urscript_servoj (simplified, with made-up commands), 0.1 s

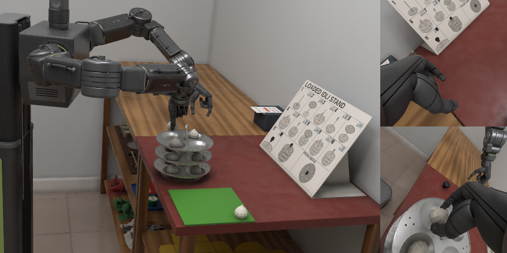R joints 106 55 -108 110 125 -57 -52, 445 -140 160, 0 -1 -100, -8 100 -1, 17, tips 13 18 104, 13 58 105, 6 37 56, -8 35 50, -18 34 45. L joints 109 54 -124 112 62 -38 73, 543 179 105, -2 -24 -97, -100 9 0, 27, tips 13 -12 104, 13 -66 105, 5 -36 63, -8 -34 56, -18 -33 50. Torso joints 717. Base. Camera 463 -1672 703, 2 94 -33, 100 1 9
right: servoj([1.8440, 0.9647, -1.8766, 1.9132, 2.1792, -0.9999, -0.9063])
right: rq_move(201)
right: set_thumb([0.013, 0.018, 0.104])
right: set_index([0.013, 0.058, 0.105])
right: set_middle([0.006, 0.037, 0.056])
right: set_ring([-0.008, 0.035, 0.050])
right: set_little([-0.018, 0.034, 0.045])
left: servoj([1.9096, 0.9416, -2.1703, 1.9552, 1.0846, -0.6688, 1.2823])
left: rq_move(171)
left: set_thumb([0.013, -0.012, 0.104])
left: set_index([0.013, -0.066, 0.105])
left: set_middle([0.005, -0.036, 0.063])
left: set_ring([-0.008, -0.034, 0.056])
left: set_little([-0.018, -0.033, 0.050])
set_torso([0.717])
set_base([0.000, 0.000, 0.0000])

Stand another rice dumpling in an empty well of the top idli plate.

right: servoj([1.7788, 0.9076, -1.8916, 1.8970, 2.1654, -0.9474, -0.9645])
right: rq_move(248)
right: set_thumb([0.014, 0.024, 0.103])
right: set_index([0.014, 0.052, 0.104])
right: set_ring([-0.008, 0.034, 0.050])
left: servoj([1.9090, 0.9421, -2.1702, 1.9561, 1.0830, -0.6682, 1.2835])
left: rq_move(170)
left: set_thumb([0.013, -0.011, 0.104])
left: set_middle([0.005, -0.037, 0.062])
left: set_ring([-0.008, -0.034, 0.055])
left: set_little([-0.018, -0.032, 0.051])
set_base([0.000, 0.000, -0.0001])
